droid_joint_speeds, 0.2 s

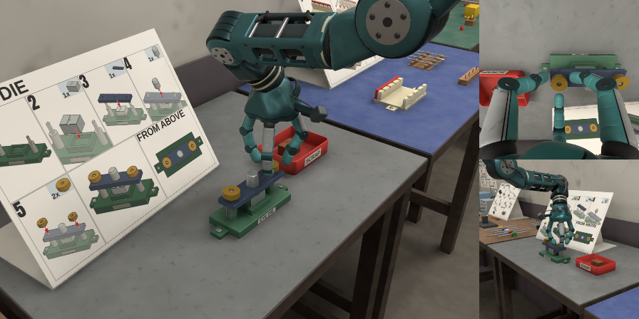R joints -19 26 55 -33 -103 -58, 469 72 82, -1 0 -100, 26 97 0, 41, tips 0 -29 152, 25 14 153, -25 15 152. Torso joints 828. Base. Camera -129 558 549, 70 -49 -52, -57 -82 0

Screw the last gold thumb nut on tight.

[-0.13, -0.53, 0.83, -0.46, 0.90, -1.70, 0.72, 0.000, 0.000, 0.000, 0.000, 0.000, 0.000, 0.000, 0.000, 0.000, 0.000, 0.000, 0.000, 0.00]
